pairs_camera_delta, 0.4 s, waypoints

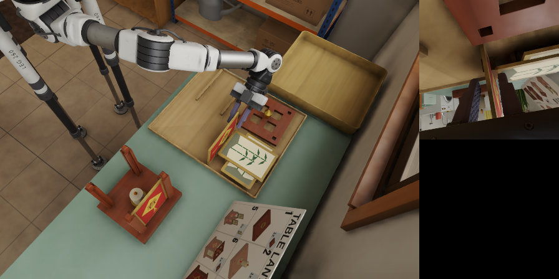R 85 -59 941, -45 85 28, 83 52 -23, 26. Base. Camera 875, 4 -45 -89

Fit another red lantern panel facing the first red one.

position x=-2 y=+4 z=+1 grip=-26 | base forward=+0 left=+0 turn_left=+0.0
